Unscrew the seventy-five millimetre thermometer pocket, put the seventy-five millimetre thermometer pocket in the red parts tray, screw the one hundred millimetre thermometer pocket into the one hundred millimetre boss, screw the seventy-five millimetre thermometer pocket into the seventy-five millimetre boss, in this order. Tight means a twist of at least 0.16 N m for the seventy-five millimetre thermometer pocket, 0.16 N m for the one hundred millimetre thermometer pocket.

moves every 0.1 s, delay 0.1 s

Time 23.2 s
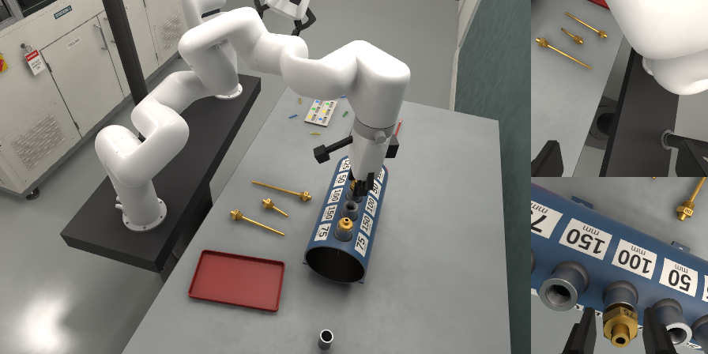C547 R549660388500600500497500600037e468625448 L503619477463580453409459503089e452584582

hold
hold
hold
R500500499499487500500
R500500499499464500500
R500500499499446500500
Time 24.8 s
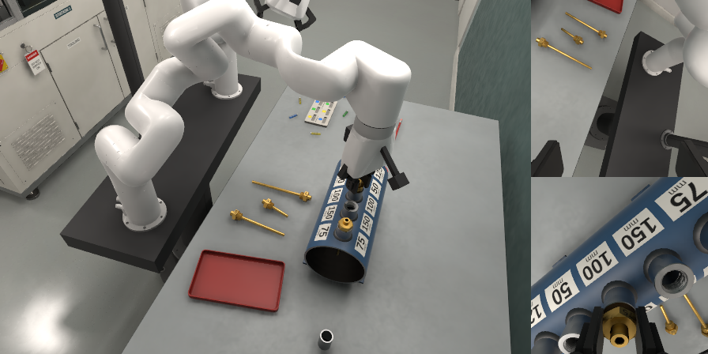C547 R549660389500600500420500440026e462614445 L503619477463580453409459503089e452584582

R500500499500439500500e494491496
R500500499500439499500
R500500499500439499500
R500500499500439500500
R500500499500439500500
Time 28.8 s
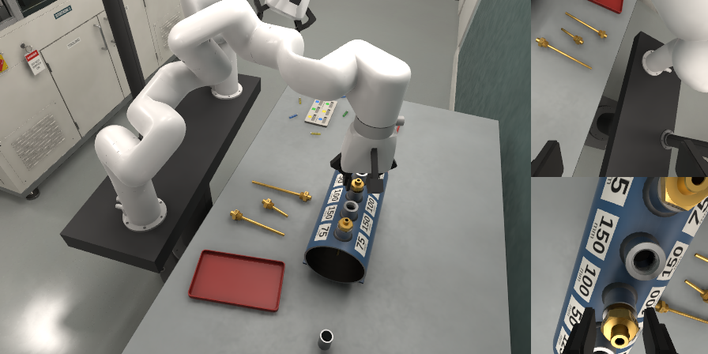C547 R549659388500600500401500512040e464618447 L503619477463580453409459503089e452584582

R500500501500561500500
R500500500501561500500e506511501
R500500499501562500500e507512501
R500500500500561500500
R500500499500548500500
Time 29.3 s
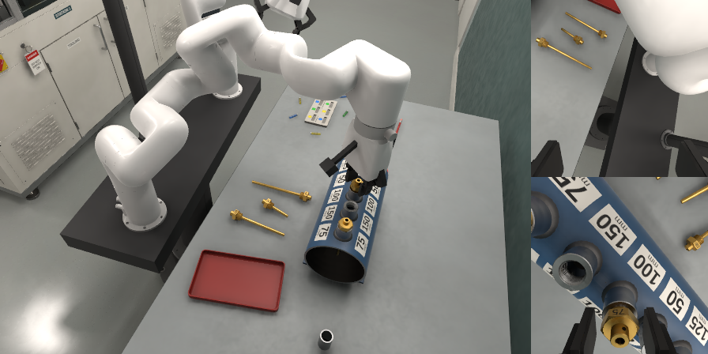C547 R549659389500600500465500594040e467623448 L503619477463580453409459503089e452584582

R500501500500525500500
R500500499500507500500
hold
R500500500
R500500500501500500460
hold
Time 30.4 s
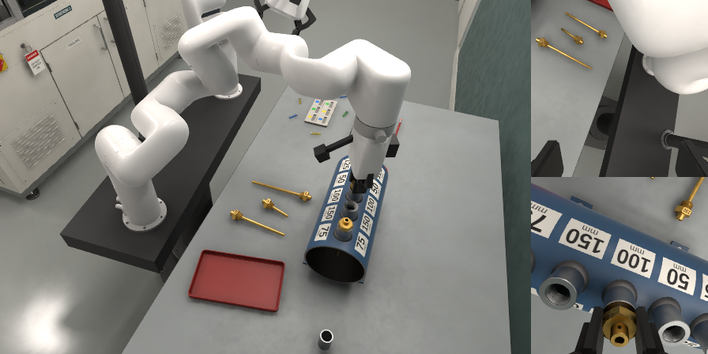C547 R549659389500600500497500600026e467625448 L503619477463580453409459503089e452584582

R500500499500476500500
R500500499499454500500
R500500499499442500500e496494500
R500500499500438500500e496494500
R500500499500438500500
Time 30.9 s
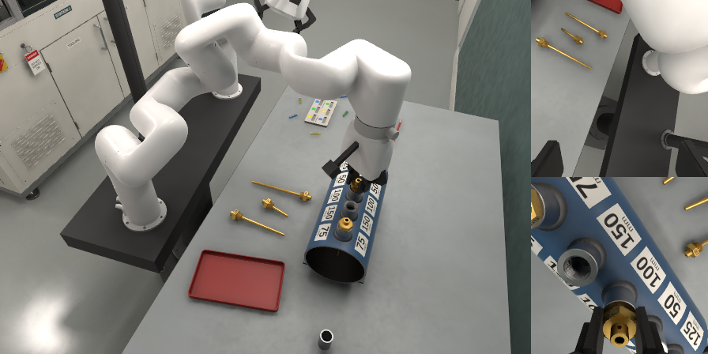C547 R549659389500600500438500578026e466622448 L503619477463580453409459503089e452584582

R500500499499438500500
R500500499500439499500
R500500499500439499500
R500500499500438500500e495491498
R500500499500438500500
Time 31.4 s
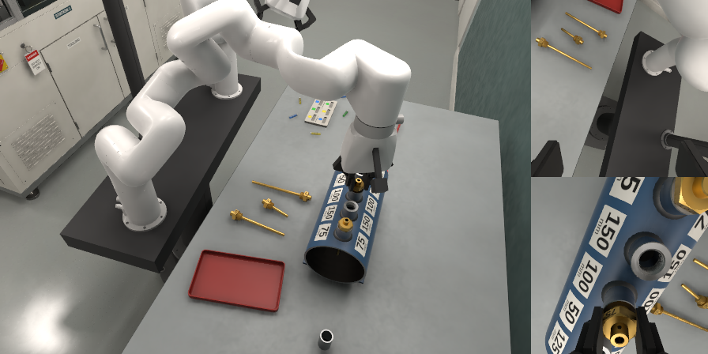C547 R549659389500600500402500481026e463617447 L503619477463580453409459503089e452584582

R500500499500439499500
R500500499500439499500
R500500499500439500500
R501500499500438500500
R501500499500438499500e494490495
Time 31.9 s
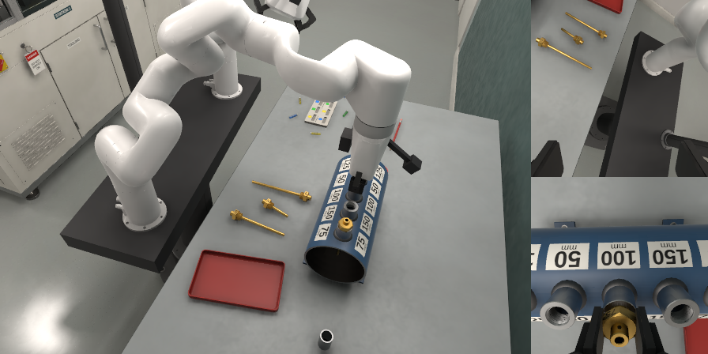C547 R549659389500600500472500404026e460612444 L503619477463580453409459503089e452584582

R501500499500438499500
R501500499500438500500
R501500499500438500500
R501500500500439499500
R500500500500439499500
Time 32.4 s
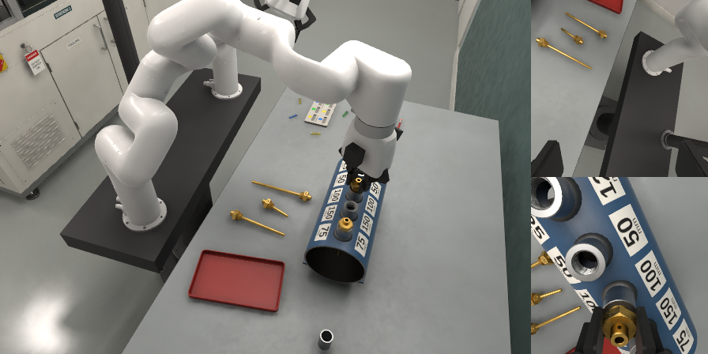C547 R549659388500600500572500431026e457606440 L502619477463580453409459503089e452584582

R500500500500439500500
R500500500500439500500
R500500500500439500500
R500500500500442500500
R500500500500463500500
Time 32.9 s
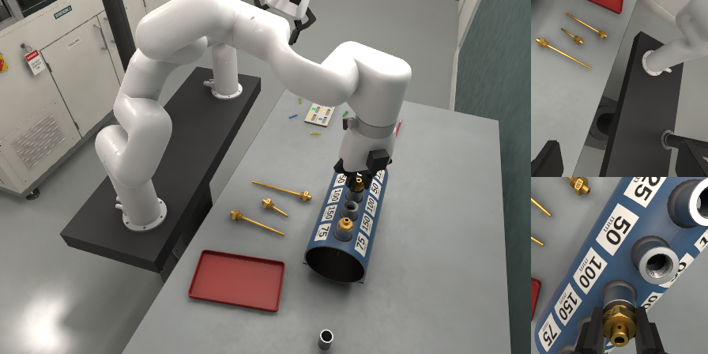C547 R549659388500600500595500532026e453601435 L503619477463580453409459503089e452584582

R500500500500485500500
hold
hold
R500501500500500500514
hold
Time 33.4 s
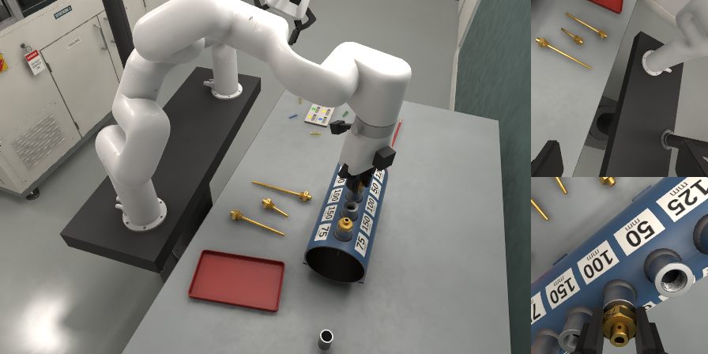C547 R549659388500600500585500552026e452599433 L503619477463580453409459503089e452584582

hold
hold
R500499500500504500500
R500499500500524500500
R500500500500546499500
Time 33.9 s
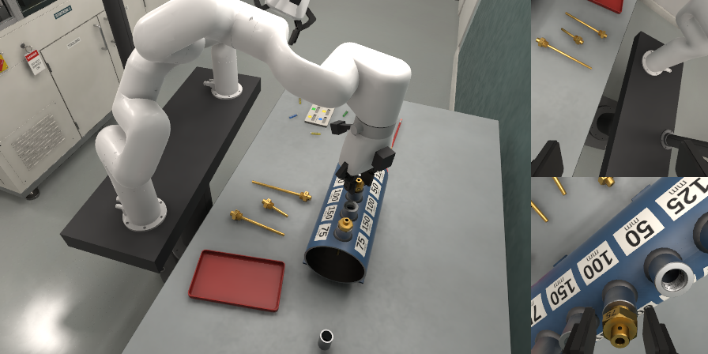C547 R549659388500600500588500548040e452600433 L503619477463580453409459503089e452584582

R500501501500559500500
R500500500500561500500
R501499499500562500500
R500500500501561500500
R500501500501562500500
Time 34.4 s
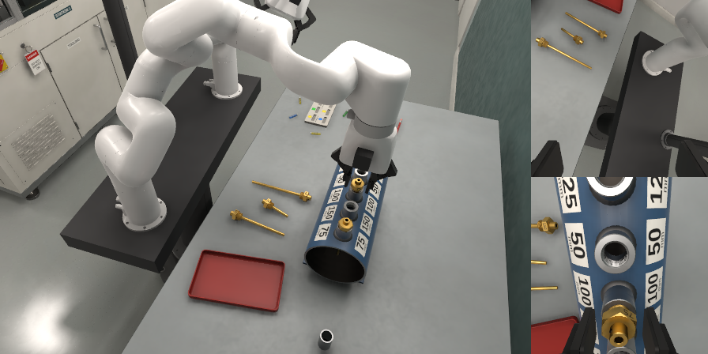C547 R549659388500600500586499449040e455604438 L503619477463580453409459503089e453584582

R500500500500561500500
R500500501500561500500
R500500500500561500500
R499500499500561500500
R500500499500562500500
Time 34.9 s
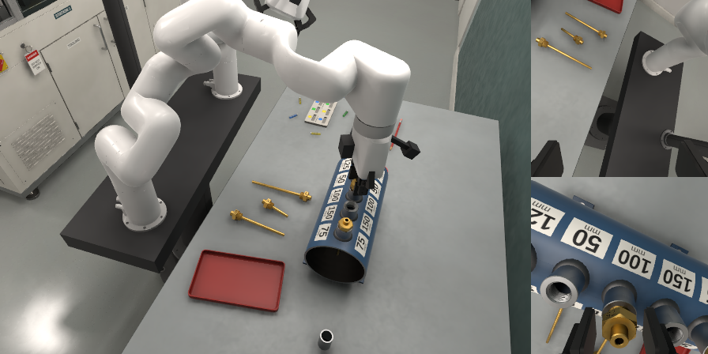C547 R549659388500600500494500400040e459609443 L503619477463580453409459503089e452584582

R500500500501561500500
R500500500501561500500
R500500500500562500500e508513505
R501501501500561500500e508514505
R500501500500561500500e507513504
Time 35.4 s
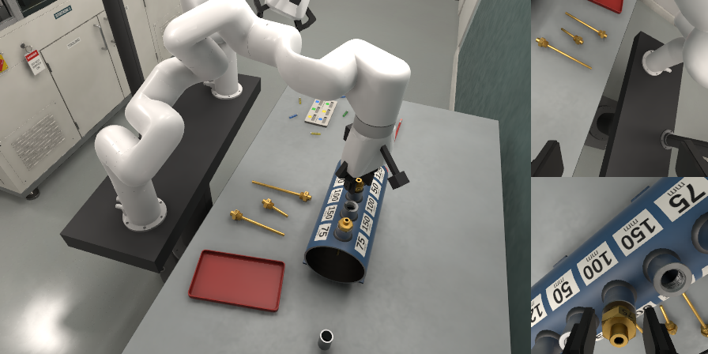C547 R549659389500600499409500459040e462615446 L503619477463580453409459503089e452584582

R499500498501562500500e506511502
R500500499501561500500
R501500500500561500500
R500500501500561500500
R500500500500562500500
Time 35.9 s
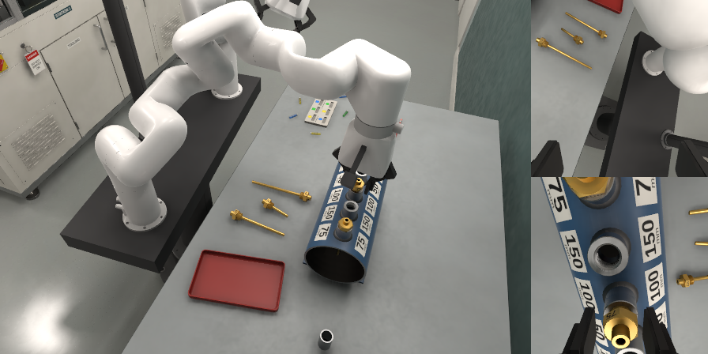C547 R549659388500600499421501562040e465621448 L503619477463580453409459503089e452584582

R500500499501562500500e506510501
R500500500501558500500e506510500
R500501500501537500500
R500500500500515500500
hold
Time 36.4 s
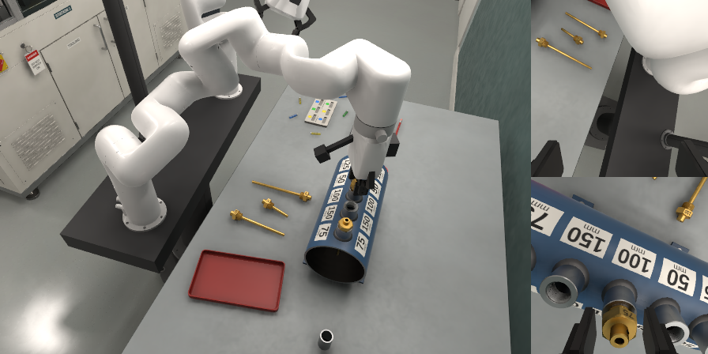C547 R549659388500600500497500600040e468625448 L503619477463580453409459503089e452584582

hold
hold
hold
R500500500500500500460
hold
hold
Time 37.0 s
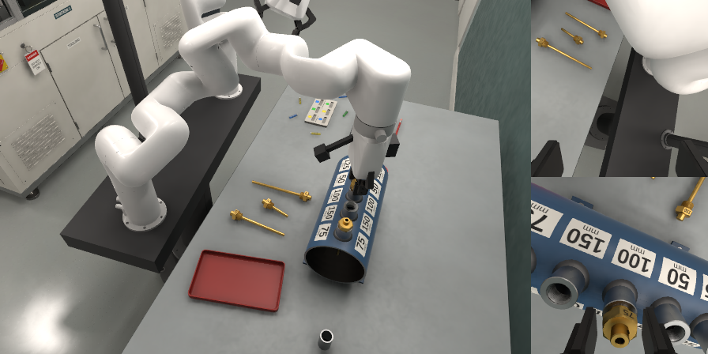C547 R549659388500600500497500600034e468625448 L503619477463580453409459503089e452584582

hold
hold
hold
R500500499500487500500
R500500499500464500500
R500500499500446500500
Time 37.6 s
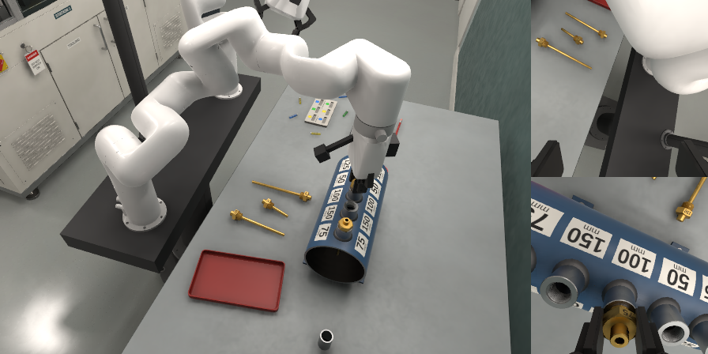C547 R549659389500600500491500600026e468625448 L503619477463580453409459503089e452584582

R500500499500440500500e496492499
R500500499500439500500e496493499
R500500499500438500500e496492499
R500500499500439500500
R500500499499439500500
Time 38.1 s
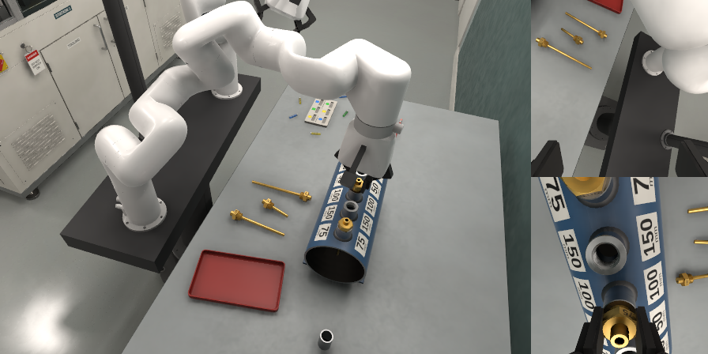C547 R549659389500600500410500544026e465621447 L503619477463580453409459503089e452584582

R500500499500438500500
R500500499500438500500
R500500499500438500500e494491497
R500500499500439500500
R500500499500439499500
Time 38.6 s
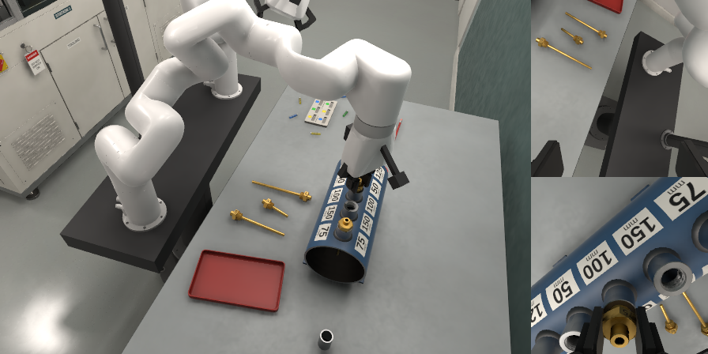C547 R549659389500600500420500440026e462615446 L502619477463580453409459503089e452584582

R501500499500439499500
R501500499500439500500
R501500499500439500500
R501500499500438499500
R501500499500438499500
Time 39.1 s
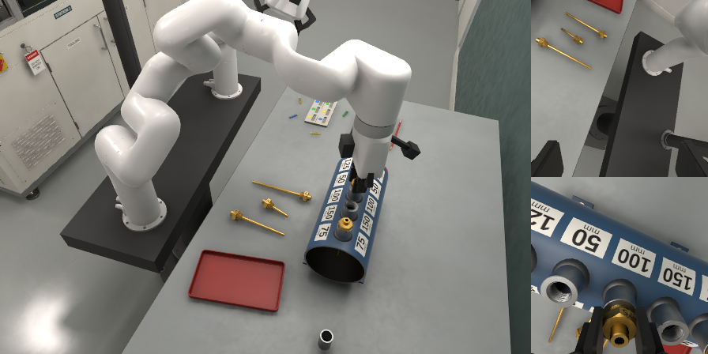C547 R549659389500600500515500401026e459609442 L502619477463580453409459503089e452584582

R501500499500439500500e494491493
R501500500500439500500
R501500500500439500500
R500500500500438500500
R500500500500438500500
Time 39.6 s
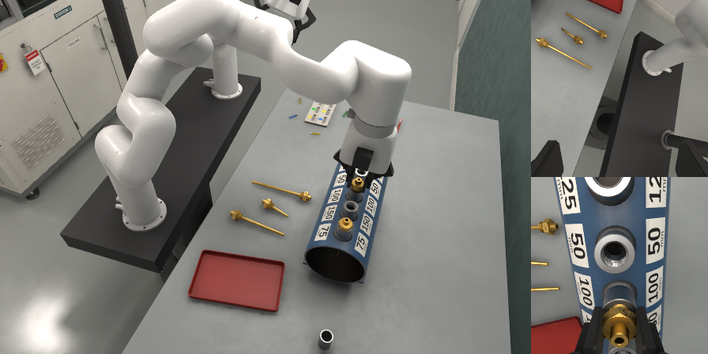C547 R549659388500600500594500467026e455604438 L502619477463580453409459503089e452584582

R500500500500438500500
R500500500500452500500
R500500500500475500500
R500500500500493500500
hold
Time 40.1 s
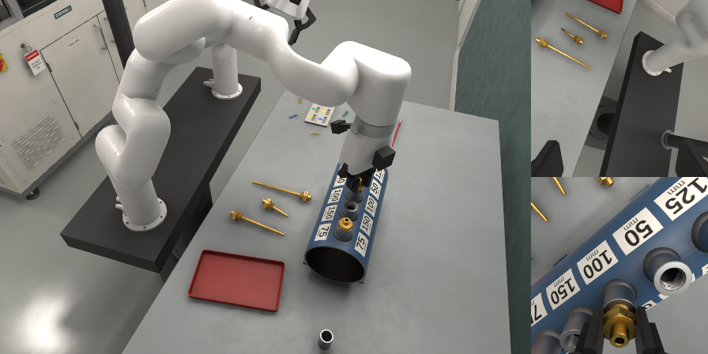C547 R549659388500600500586500552026e452600433 L503619477463580453409459503089e452584582

hold
R500500500500500500514
hold
hold
hold
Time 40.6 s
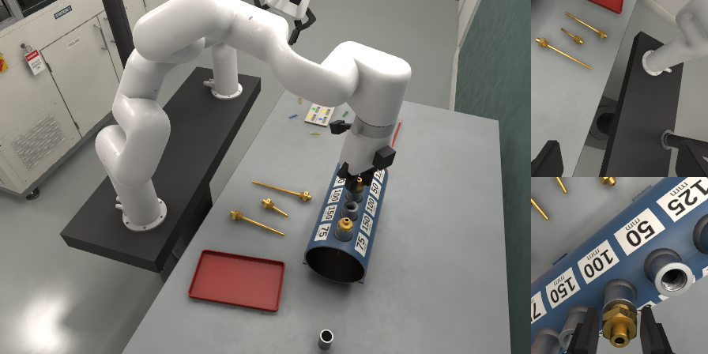C547 R549659388500600500585500553040e452600433 L503619477463580453409459503089e452584582

R500500500500504500500
R500500500500524500500
R500500500500547500500
R500500501500559500500
R500500500500561500500
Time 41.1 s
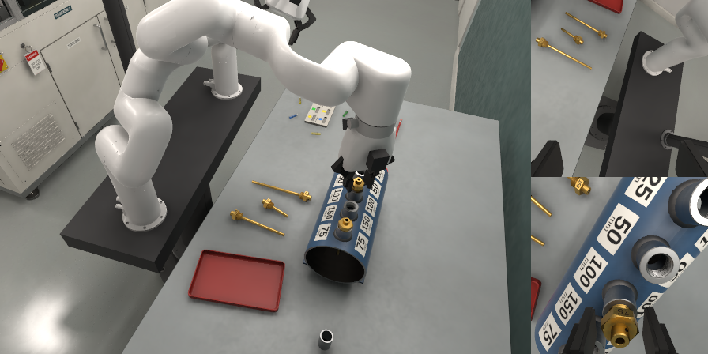C547 R549659389500600500599500512040e453601435 L503619477463580453409459503089e452584582

R500500499500562500500
R501500500500562500500
R500500501501561499500
R500500500501561499500
R500501500500561500500
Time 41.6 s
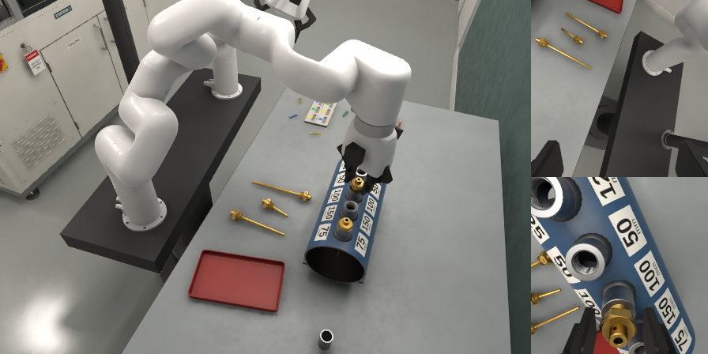C547 R549659388501600500556500417040e457606441 L503619477463580453409459503089e453584582

R500501500500560501500
R500500500500561500500
R500499499500562500500
R500500500501561500500
R500501500501561500500
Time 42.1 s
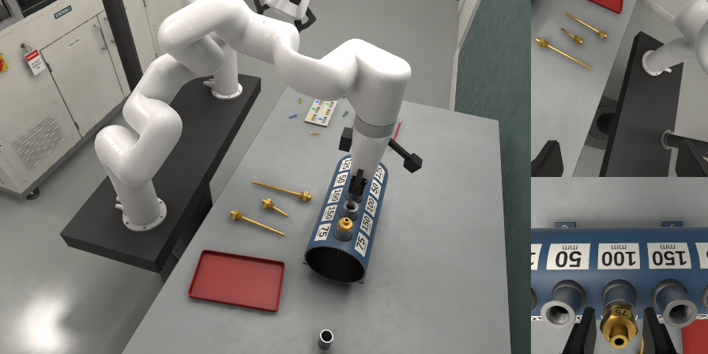C547 R549659389500600500453500412040e460612444 L503619477463580453409459503089e452584582

R500500499500562500500e508513505
R500501500500561500500e508514505
R500500500500561500500e507512504
R499500499501562500500e506510502
R500500500501561500500e506510502
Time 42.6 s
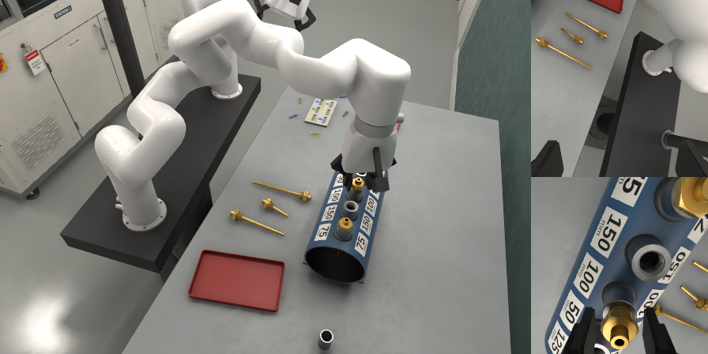C547 R549659388500600500400500502040e464618447 L503619477463580453409459503089e452584582

R500500500500561500500
R500500500500561500500
R500500500501561500500
R500500500500561500500
R500500500500558500500e505510501
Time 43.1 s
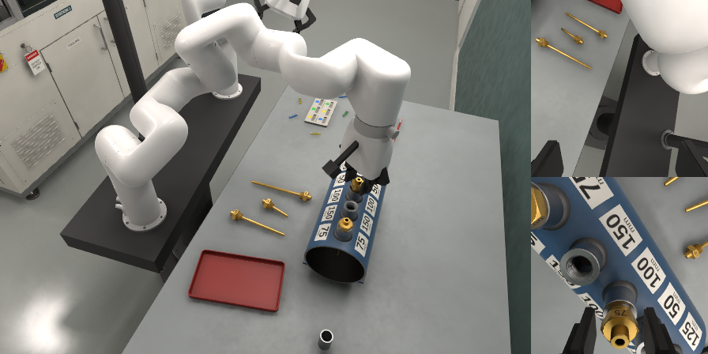C547 R549659388500600500455500589040e466623448 L503619477463580453409459503089e452584582

R500500501500537500500
hold
R500500499
hold
hold
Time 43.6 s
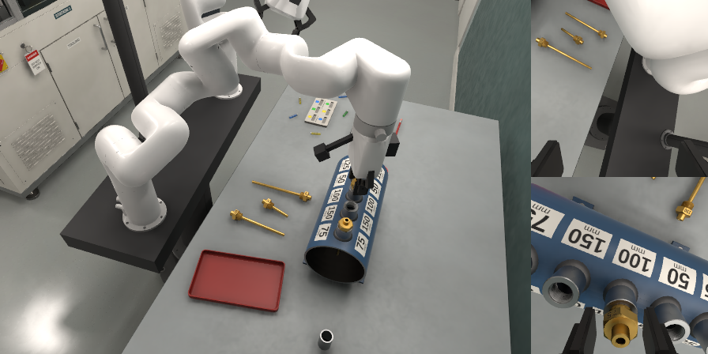C547 R549659388500600500497500600040e468625448 L503619477463580453409459503089e452584582

R500500500500500500460
hold
hold
hold
hold
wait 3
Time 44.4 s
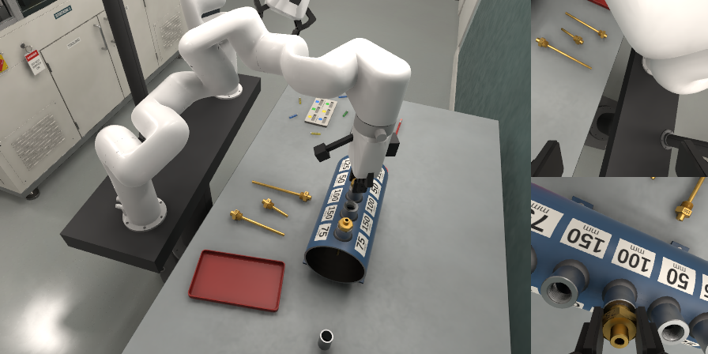C547 R549659389500600500497500600026e468625448 L503619477463580453409459503089e452584582

R500500499500487500500
R500500499500464500500
R500500499500446500500
R500500499500440500500e496492499
R500500499500440500500e496493499
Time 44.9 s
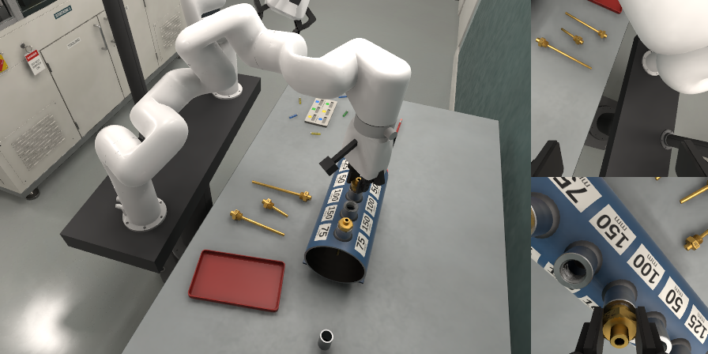C547 R549659389500600500446500584026e467623448 L503619477463580453409459503089e452584582

R500500499500439500500e496492498
R500500499500439500500e495491498
R500500499500439500500
R500500499500439500500
R500500499499439500500
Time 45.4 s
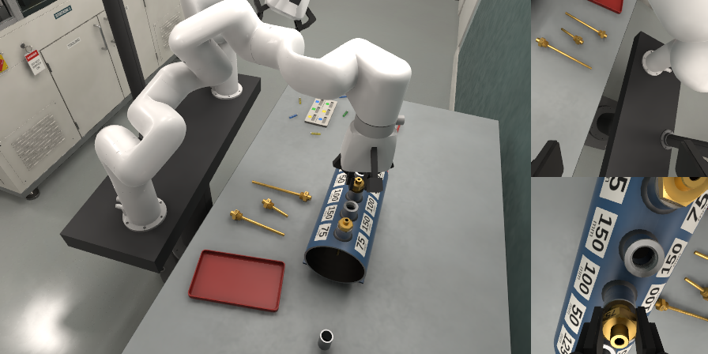C547 R549659389500600500400500491026e464619447 L503619477463580453409459503089e452584582

R500500499499438500500
R500500499500439500500e494490496
R500500499500440500500e495491496
R500500499500438500500e494490495
R500500499500439500500
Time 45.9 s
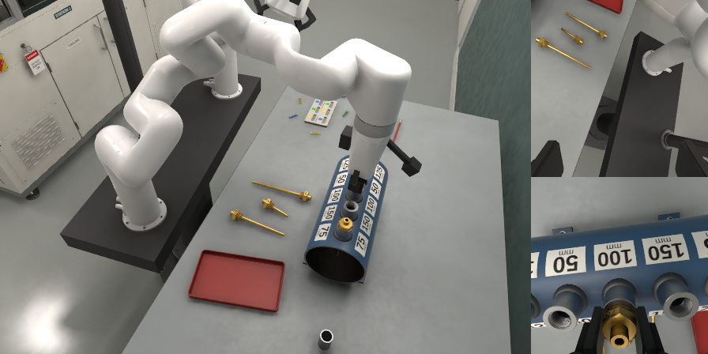C547 R549659389500600500461500408026e461613445 L503619477463580453409459503089e452584582

R500500499500439500500
R500500499500438500500
R500500499500438500500
R500500499500439500500
R500500499500439500500
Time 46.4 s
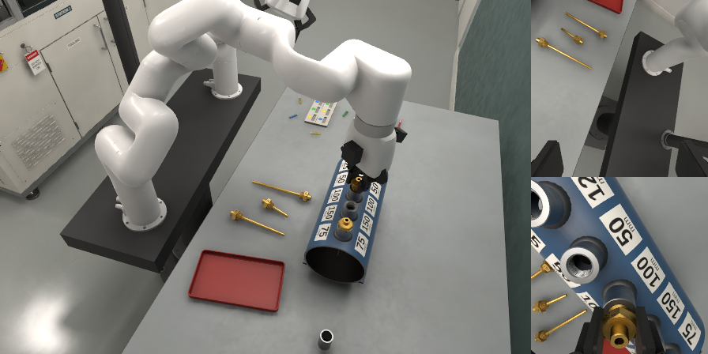C547 R549659389500600500564500423026e457607441 L503619477463580453409459503089e452584582

R500500500500439500500
R500500500500439500500
R500500500500438500500
R500500500500438500500
R500500500500452500500
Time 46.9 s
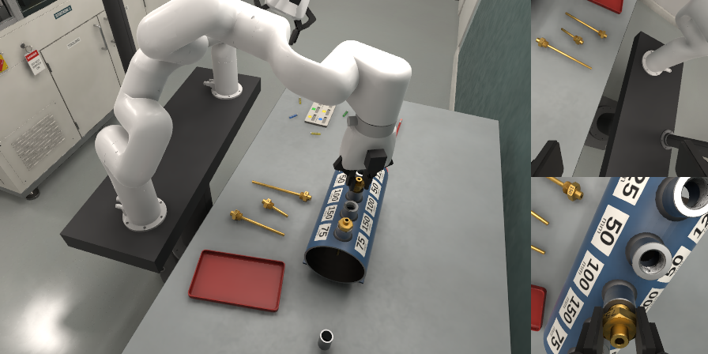C547 R549659388500600500598500521026e454601435 L503619477463580453409459503089e452584582

R500500500500475500500
R500500500500493500500
hold
hold
R500500500500500500514
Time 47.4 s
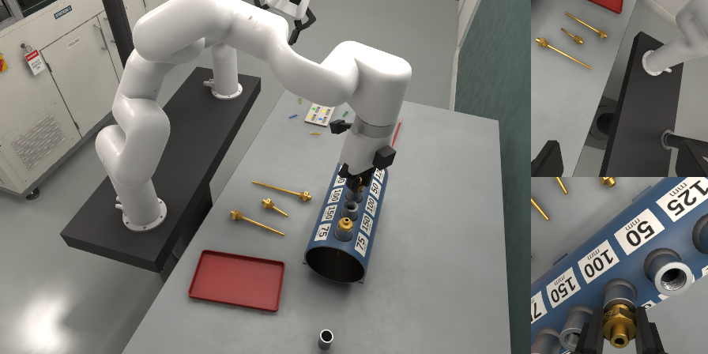C547 R549659388500600500585500552026e452599433 L503619477463580453409459503089e452584582

hold
hold
hold
R500500500500504500500
R500500500500520500500
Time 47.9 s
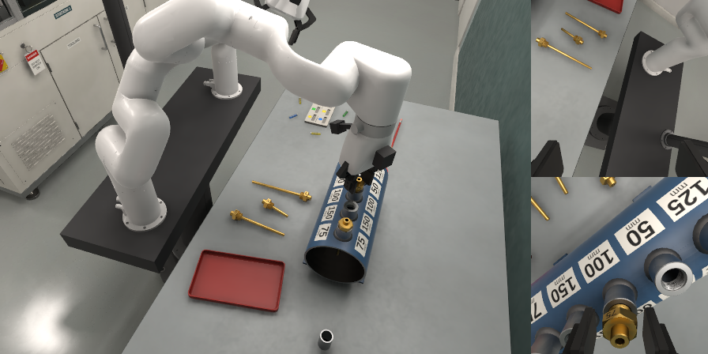C547 R549659388500600500585500552040e452599433 L503619477463580453409459503089e452584582

R500500500500537500500
R501500501500547500500
R501500501500549500500
R500500500500549500500
R500500499500546500500
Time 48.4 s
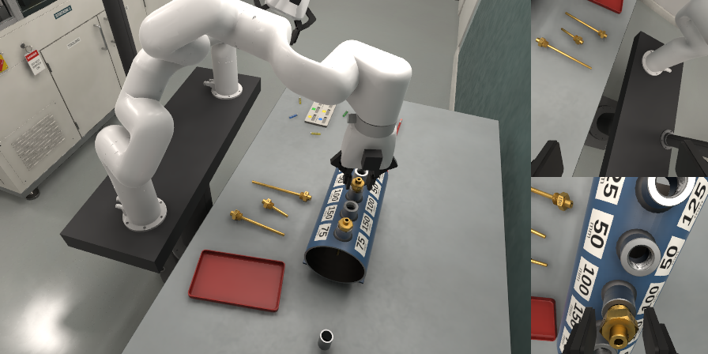C547 R549659388500600500599500485040e454602436 L503619477463580453409459503089e453584582

R500500500500529500500
R500501500500512500500
hold
R500500500
hold
R500500500500499500460
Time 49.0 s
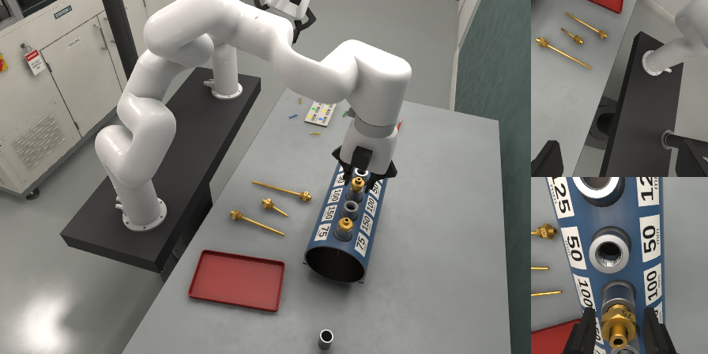C547 R549659388500600500588500452040e456604439 L503619477463580453409459503089e452584582

hold
hold
hold
hold
hold
R500500500500493500500
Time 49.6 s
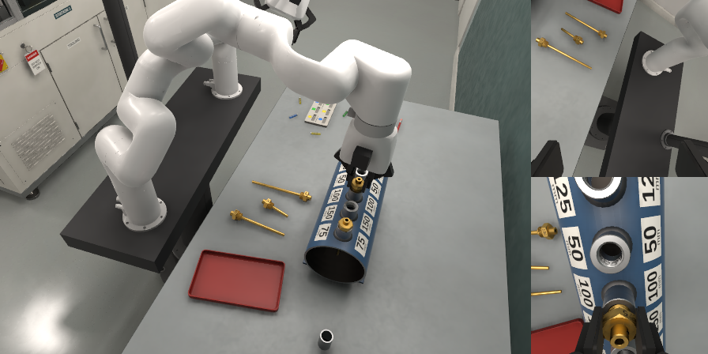C547 R549659389500600500588500452026e456604439 L503619477463580453409459503089e452584582

R500499500500481500500
R500498500500472500500
R500497500500468500500
R500497500500475500500
R500499500500487500500
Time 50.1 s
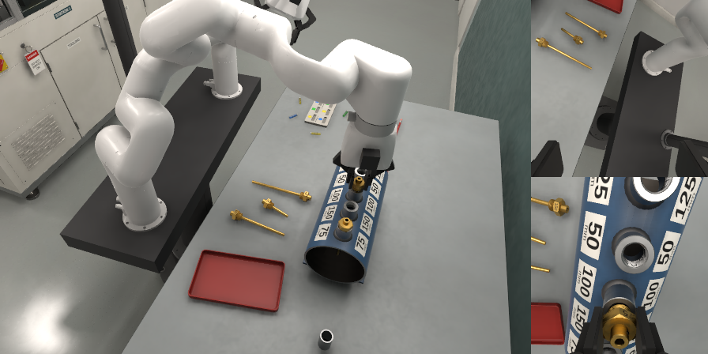C547 R549658388500600500600500490026e455603437 L503619477463580453409459503089e452584582

hold
R500502501
R500502500
hold
hold
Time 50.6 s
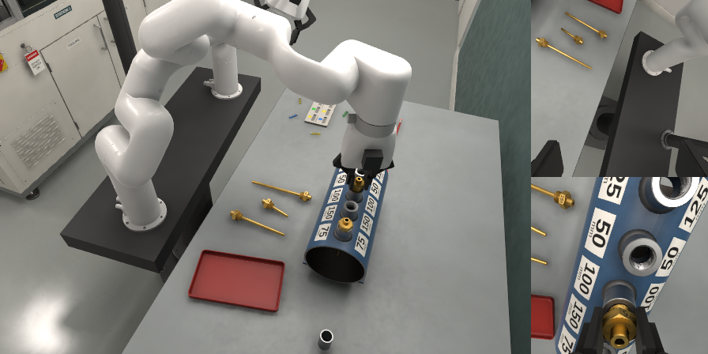C547 R549659389500600500600500496026e454602436 L503619477463580453409459503089e452584582

hold
R500500500500500500517
hold
hold
hold
R499500500498496497500
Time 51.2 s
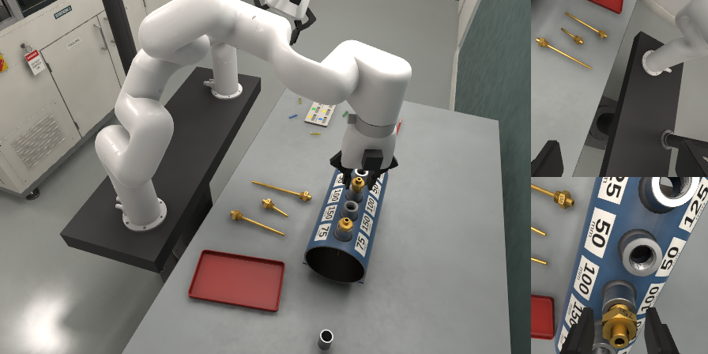C547 R549659388500600500600500496043e454602436 L503619477463580453409459503089e452584582

R499500500494490492500
R499499501489483486500
R500500500483477482500e454482522
R499501500479473480500e450485523
R498501501476472481500
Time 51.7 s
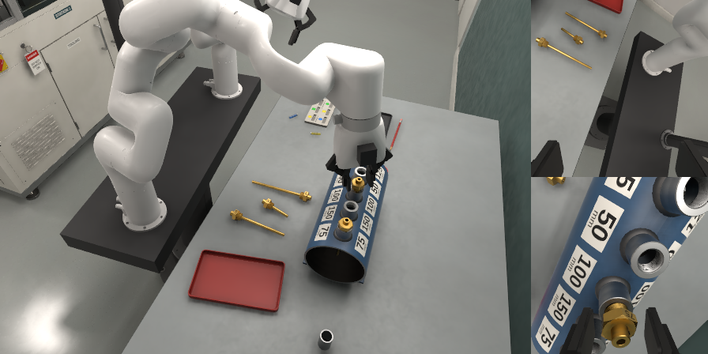C547 R549658388518598488597484519043e442596442 L503619477463580453409459503089e453584582

R498500500473474482500
R499501500471476483500
R498501500469478485500e476497505
R498501499468480486500e486496499
R499501500470482488500e497501503
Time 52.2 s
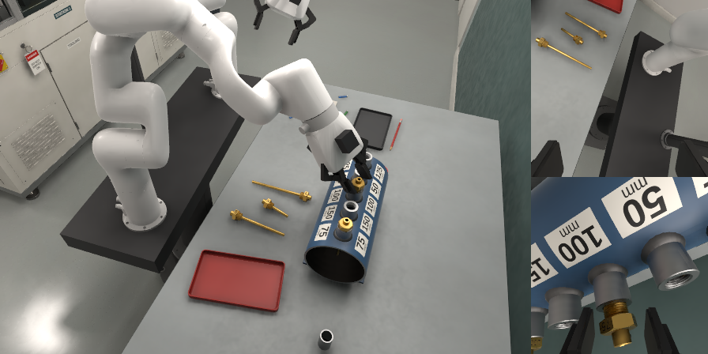C547 R549659389556575464571480568043e423592449 L503619477463580453409459503089e453584582

R500502504474486490500
R500500502482491493500
hold
R500500499
hold
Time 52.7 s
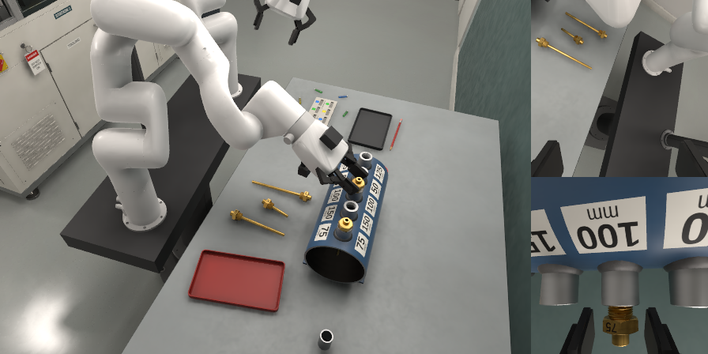C547 R548659389573550454553500585043e424594452 L503619477463580453409459503089e452584582

hold
hold
hold
R500500500499500500460
R500500500499500500460
